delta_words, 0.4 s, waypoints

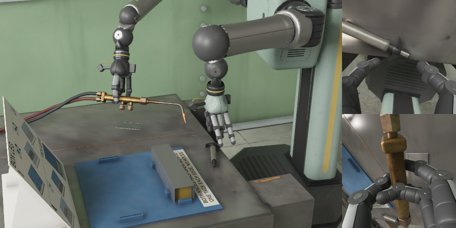R -202 767 1779, -7 87 -48, 26 48 84, 0, tips 0 -16 147, 23 13 146, 0 -20 106, -23 16 147. L 140 815 1594, 0 100 0, -33 0 94, 57, tips 0 38 145, 23 -103 129, 0 -37 147, -23 -100 131. Base. Camera 1330, 0 42 91, 100 1 0

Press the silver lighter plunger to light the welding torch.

R up 3 tipaway 0t500521491i500489496m500493500r500486494 L right 1 tipaway 0 open 1t500500500i500501500m500500500r500498498 B500500500
